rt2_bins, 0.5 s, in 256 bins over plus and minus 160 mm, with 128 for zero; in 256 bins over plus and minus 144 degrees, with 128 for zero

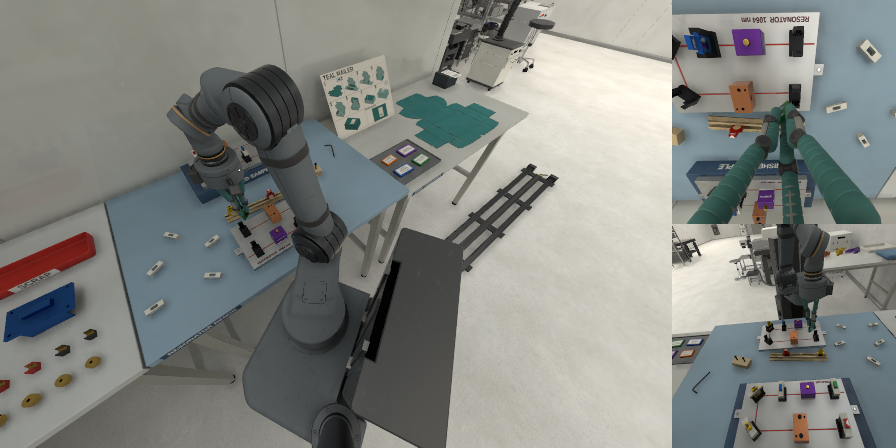R 411 -201 119, 2 -1 -100, -21 98 -1, 10. Base. Camera -33 101 664, 22 -54 -81, -92 -38 0

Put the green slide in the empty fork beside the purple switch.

0 76 175 124 128 128 164 255 128 128 128
